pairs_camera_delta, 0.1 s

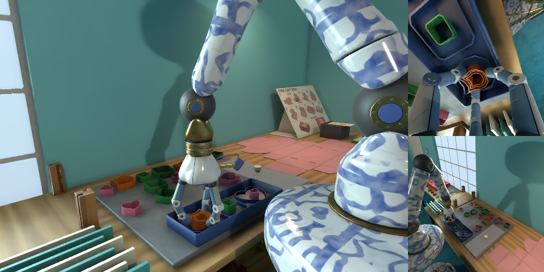R -6 181 597, 2 97 23, -30 23 -93, 41, tips 0 -29 146, 24 14 146, -26 14 147. Base. Camera 354, -3 -97 -23

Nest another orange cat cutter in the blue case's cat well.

position x=+0 y=+0 z=+0 grip=+1 thumb thumb_x=+0 thumb_y=-1 thumb_z=+0 index index_x=+1 index_y=+0 index_z=+0 middle middle_x=-1 middle_y=+1 middle_z=+0
